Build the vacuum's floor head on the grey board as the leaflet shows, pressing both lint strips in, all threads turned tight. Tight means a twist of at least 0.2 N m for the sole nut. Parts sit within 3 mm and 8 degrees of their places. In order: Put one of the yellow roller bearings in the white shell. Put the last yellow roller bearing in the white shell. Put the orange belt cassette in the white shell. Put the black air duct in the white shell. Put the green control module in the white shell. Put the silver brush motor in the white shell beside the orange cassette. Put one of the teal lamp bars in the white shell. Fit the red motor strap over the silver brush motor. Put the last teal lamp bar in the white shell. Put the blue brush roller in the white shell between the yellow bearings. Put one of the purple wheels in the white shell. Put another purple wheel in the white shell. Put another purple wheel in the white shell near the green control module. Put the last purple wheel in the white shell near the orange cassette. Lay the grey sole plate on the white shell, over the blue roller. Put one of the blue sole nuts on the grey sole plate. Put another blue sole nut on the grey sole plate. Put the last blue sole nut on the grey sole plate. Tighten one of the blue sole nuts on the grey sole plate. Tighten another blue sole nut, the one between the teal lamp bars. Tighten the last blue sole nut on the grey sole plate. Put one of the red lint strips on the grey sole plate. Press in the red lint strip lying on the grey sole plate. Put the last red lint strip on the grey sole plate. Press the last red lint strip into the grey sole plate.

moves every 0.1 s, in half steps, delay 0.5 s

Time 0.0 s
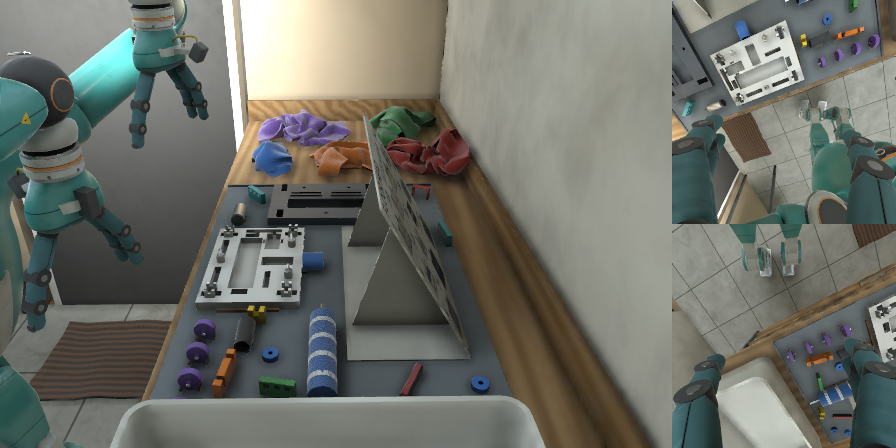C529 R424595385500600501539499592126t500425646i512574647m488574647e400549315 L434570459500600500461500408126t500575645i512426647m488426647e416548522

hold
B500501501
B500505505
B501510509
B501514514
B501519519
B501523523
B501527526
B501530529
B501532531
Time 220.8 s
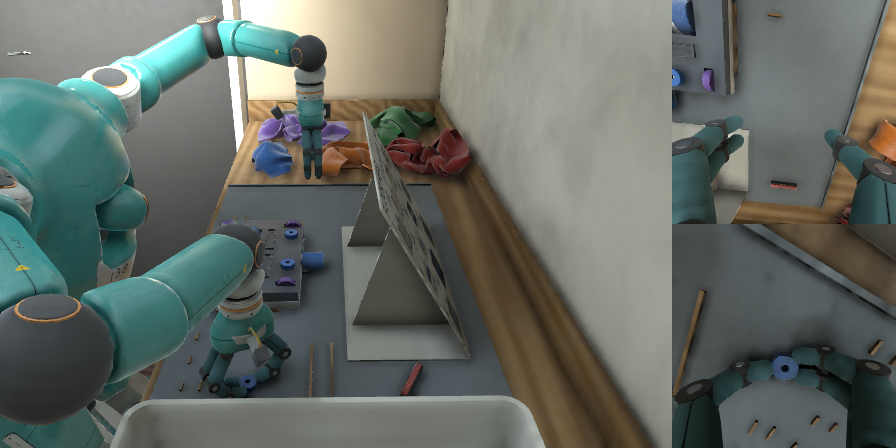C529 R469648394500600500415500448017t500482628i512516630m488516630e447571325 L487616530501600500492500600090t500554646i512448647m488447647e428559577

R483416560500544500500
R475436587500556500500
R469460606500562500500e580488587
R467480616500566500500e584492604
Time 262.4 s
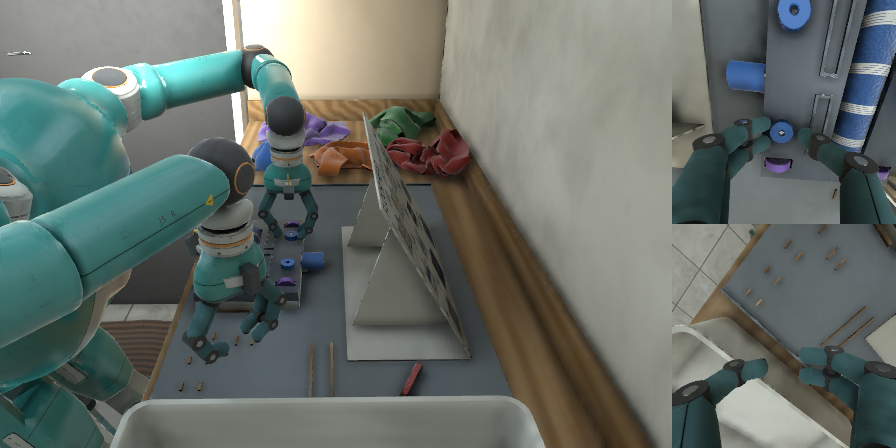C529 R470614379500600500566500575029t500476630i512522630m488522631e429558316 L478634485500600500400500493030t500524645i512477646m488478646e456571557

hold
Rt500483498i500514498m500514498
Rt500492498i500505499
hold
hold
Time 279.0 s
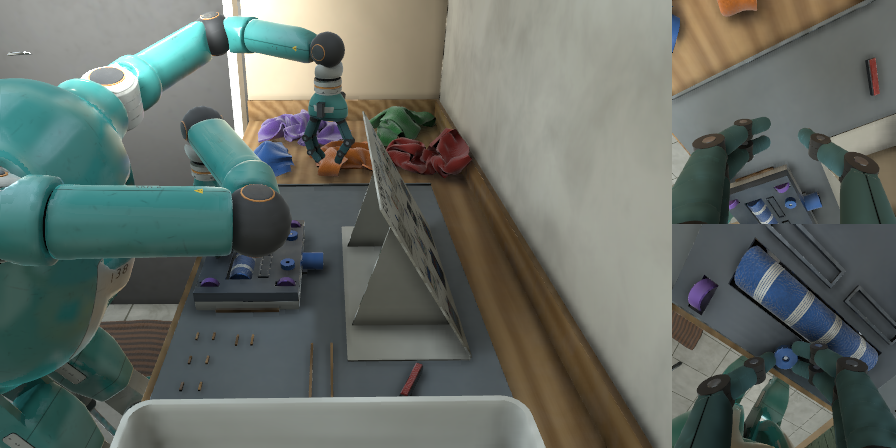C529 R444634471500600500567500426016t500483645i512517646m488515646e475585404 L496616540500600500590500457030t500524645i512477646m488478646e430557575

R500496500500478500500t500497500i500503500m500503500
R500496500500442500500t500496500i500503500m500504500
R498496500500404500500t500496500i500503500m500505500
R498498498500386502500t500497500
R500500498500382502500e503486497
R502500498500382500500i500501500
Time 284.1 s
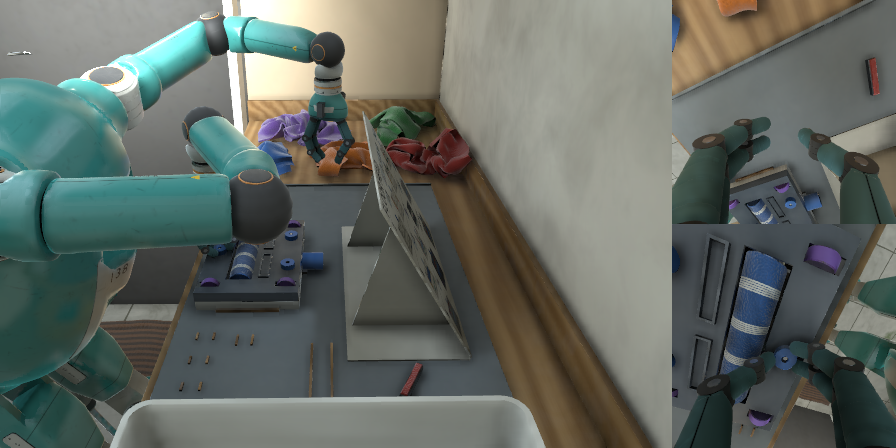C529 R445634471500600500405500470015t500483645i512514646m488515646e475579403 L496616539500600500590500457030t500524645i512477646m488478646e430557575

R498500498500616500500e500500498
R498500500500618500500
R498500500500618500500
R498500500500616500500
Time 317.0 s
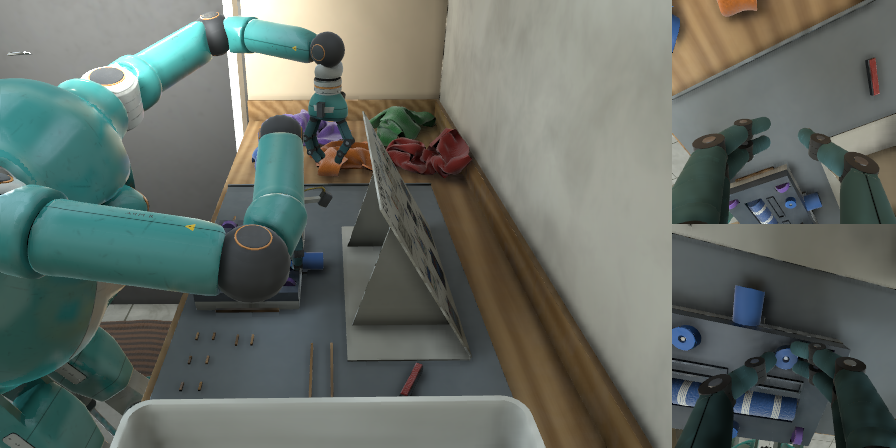C529 R478634458500600500528500404015t500484645i512515646m488516647e475589385 L496616540500600500590500457030t500524645i512477646m488478646e430557575

R498496500500440500500t500497500i500504500m500504500
R498496500500404500500t500495500i500506500m500506500
R498498500500388500500m500505499e503482497
R498500498500382502500t500497500m500503499
R500500498500382502500
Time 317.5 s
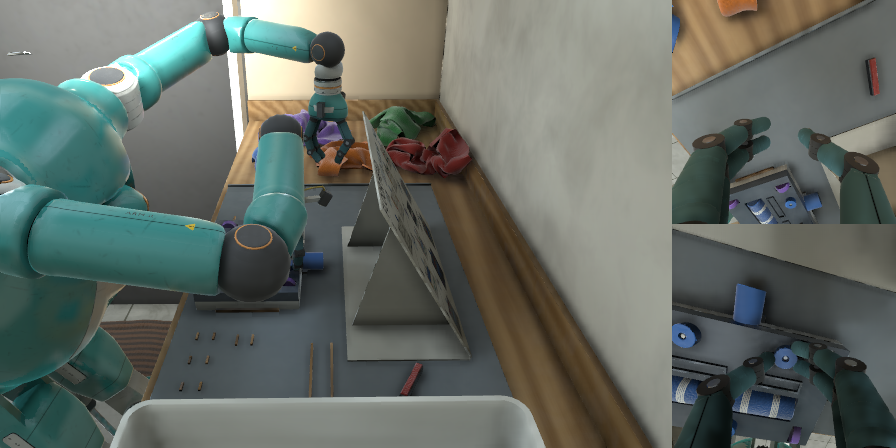C529 R478634458500600500533500405019t500481645i512516647m488517647e475589385 L496616540500600500590500457030t500524645i512477646m488478646e430557575

R500500498500382502500
R500500498500382500500
R500500498500382500500
R500500498500382502500
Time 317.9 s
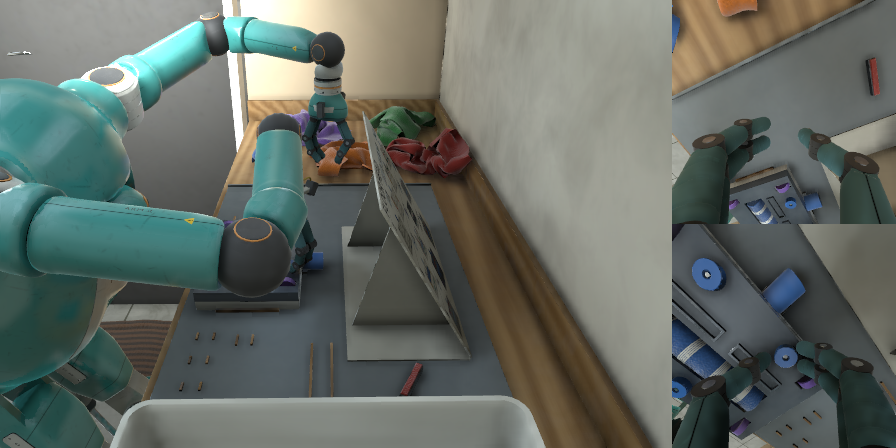C529 R478633458500600500587499450029t500477646i512522647m488523647e476586384 L496616540500600500590500457030t500524645i512477646m488478646e430557575

R502500498500382502500e501488496
R502500498500382500500
R502500498500382500500
R500500500500384502500
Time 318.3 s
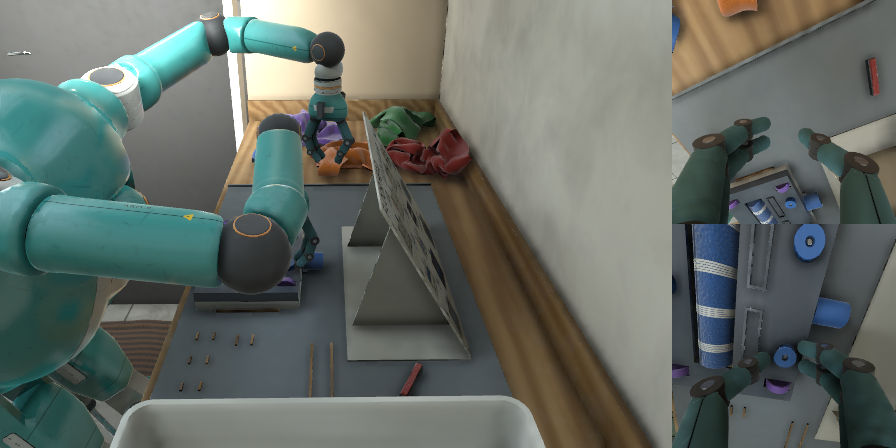C529 R478633458500600500593500536030t500476646i512523647m488524646e476585384 L496616540500600500590500457030t500524645i512477646m488478646e430557575

R502500500500382502500
R502500500500382500500
R502500500500382500500
R502500502500382500500e502488502
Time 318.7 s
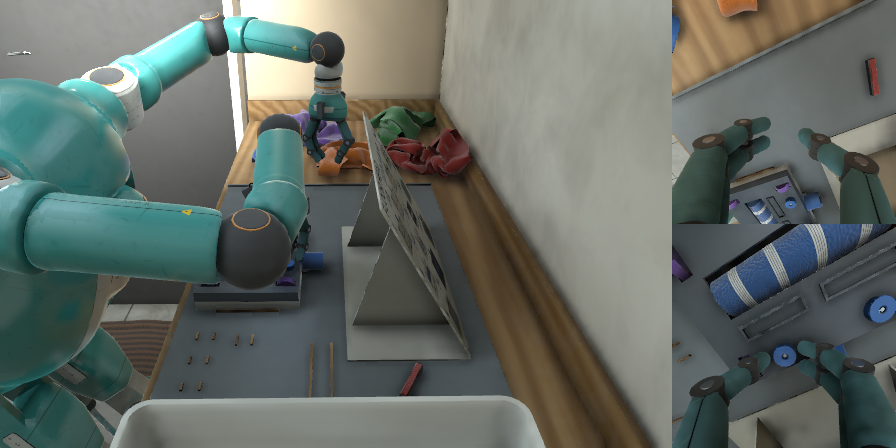C529 R478633457500600500530500595030t500476646i512523647m488524646e476583383 L496616540500600500590500457030t500524645i512477646m488478646e430557575

R502500502500382500500
R502498502498384500500
R500500500498384500500
R500500502500382502500
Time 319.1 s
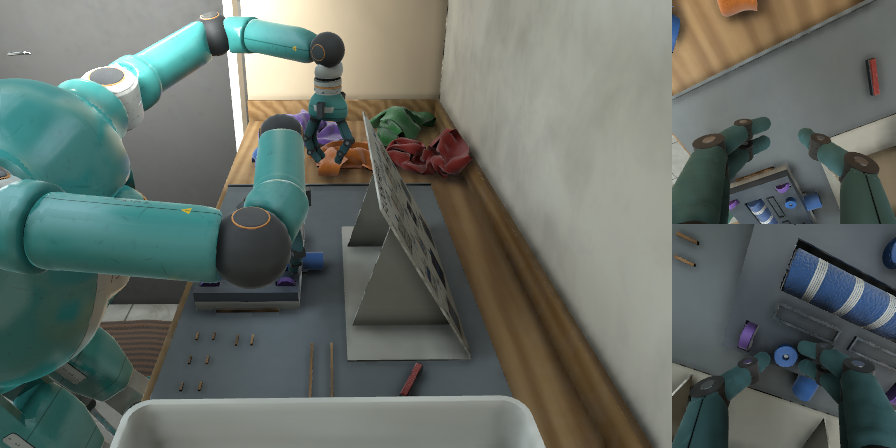C529 R479633457500600500445500584030t500476646i512523647m488524646e476582383 L496616540500600500590500457030t500524645i512477646m488478646e430557575

R500500502500382502500
R500502502500382500500
R498504502500382500500e500492500
R498504502500382502500
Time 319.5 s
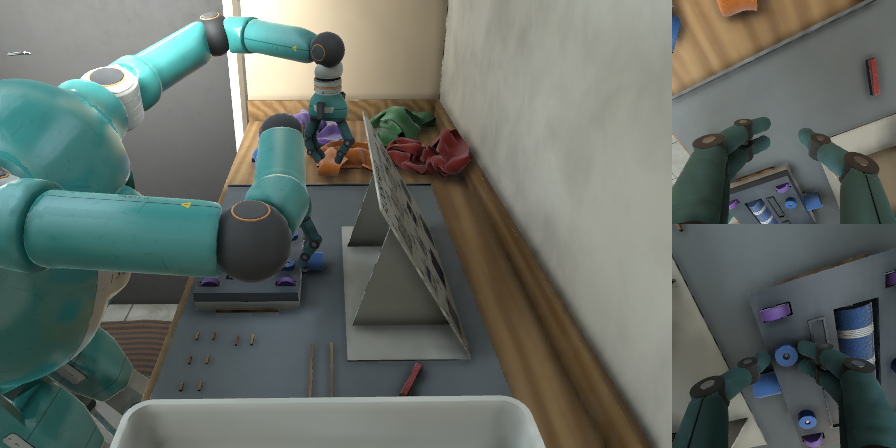C529 R479633458500600500401500510030t500476646i512523647m488524646e476580383 L496616540500600500590500457030t500524645i512477646m488478646e430557575

R498502502500390500500
R500502500500432500500
R500500500500476500500
R500500500
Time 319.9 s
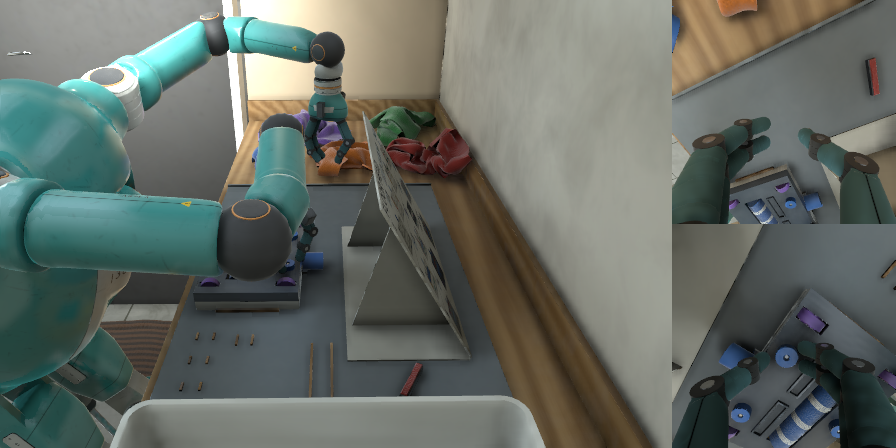C529 R479633458500600500430500429030t500476646i512523647m488524646e477580384 L496616540500600500590500457030t500524645i512477646m488478646e430557575

hold
Rt500504500i500495500m500496500
Rt500505500
Rt500505500i500495500m500496500
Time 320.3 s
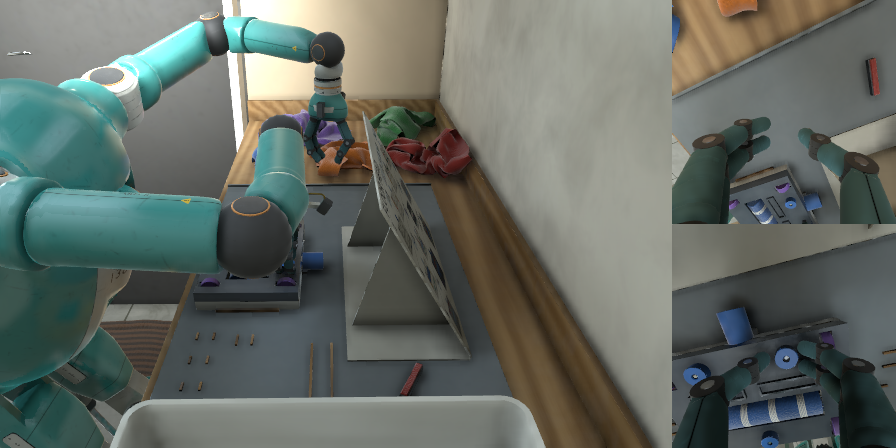C529 R479634458500600500486500401030t500476646i512523647m488524646e477579384 L496616540500600500590500457030t500524645i512477646m488478646e430557575

R500500500500502500500t500505500i500494500m500496500
R500500500500506500500t500505500i500494500m500496500
R500500500500512500500t500501500i500499500m500496500
R500500500500524500500t500504498i500497498m500498499
R500500500500560500500t500509496i500493497m500495498
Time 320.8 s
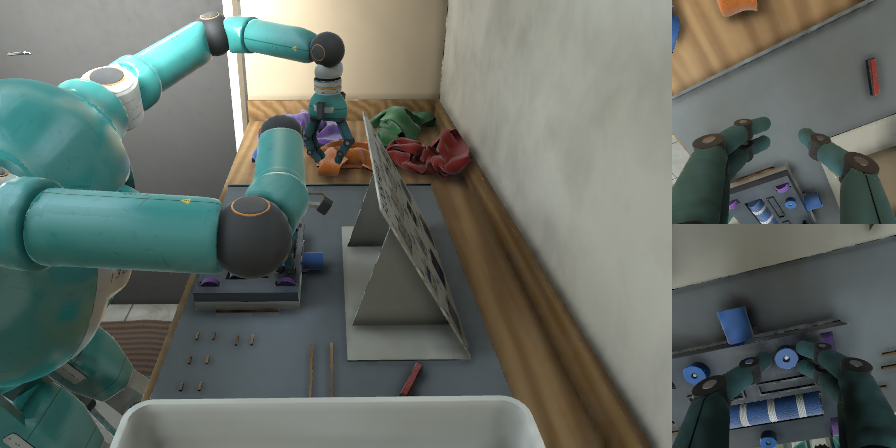C529 R479634458500600500486500401025t500479646i512520647m488521646e477579384 L496616540500600500590500457030t500524645i512477646m488478646e430557575

R500500500500598500500t500513494i500490496m500491496
R500500498500614500500m500491497e500498498
R500500498500616498500i500491497m500491497
R500500498500616498500i500491497
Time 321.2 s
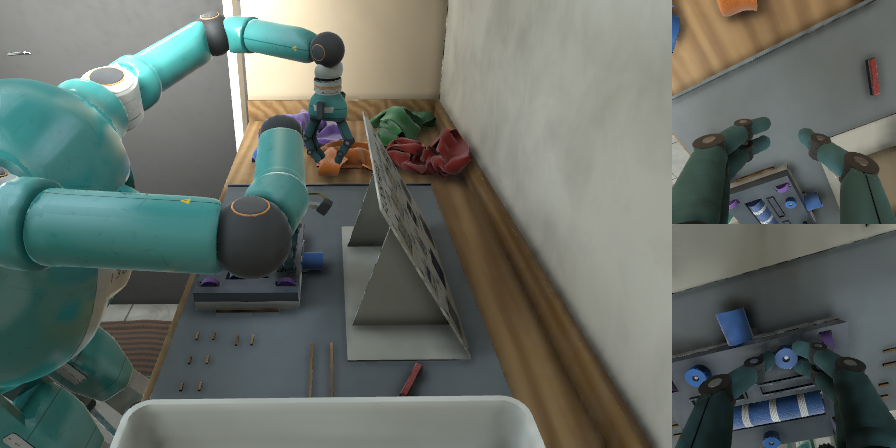C529 R479634458500600500481500402019t500482646i512517648m488519647e477579384 L496616540500600500590500457030t500524645i512477646m488478646e430557575

R500498500500616500500
R500500500500618500500
R500500500500618498500e498502498
R498498500500618498500
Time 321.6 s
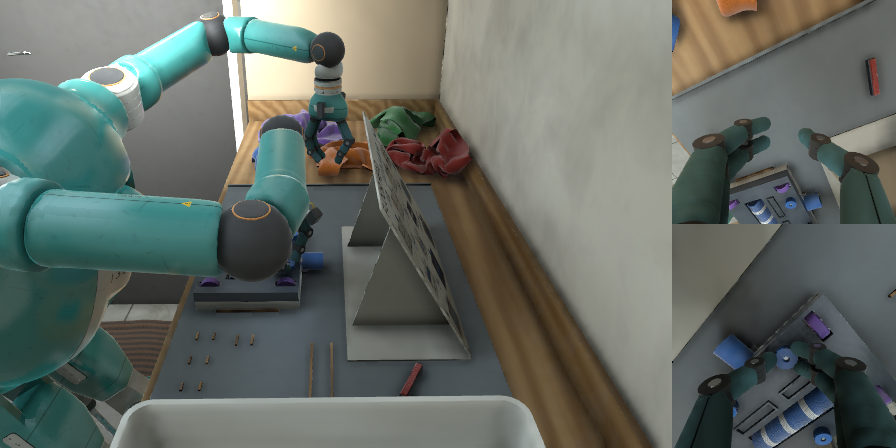C529 R479634458500600500427500432015t500484645i512515646m488517646e476580383 L496616540500600500590500457030t500524645i512477646m488478646e430557575

R498500500500618498500
R500500500500616498500
R500498500502616500500e500502498
R500500502502618500500
